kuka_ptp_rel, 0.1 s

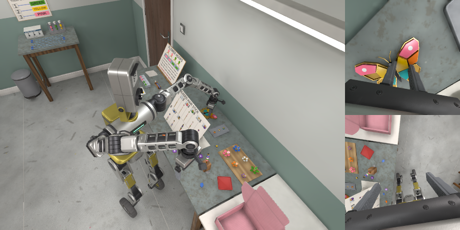R joints 135 0 -123 49 -37 100 -140, 489 -32 467, 0 0 -100, 0 -100 0, 110. L joints 88 99 -131 57 -57 59 -37, 163 696 25, 3 -10 -99, 29 -95 10, 29. Torso joints 469. Base. Camera 751 -415 1296, -46 50 -73, 73 68 0

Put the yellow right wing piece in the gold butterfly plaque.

R: PTP_REL {A1 0.03, A2 0.06, A3 0.00, A4 0.15, A5 0.00, A6 -0.08, A7 0.05}
L: PTP_REL {A1 -1.03, A2 -0.13, A3 0.59, A4 0.01, A5 0.50, A6 -0.22, A7 -0.17}
L: GRIP(23.1)
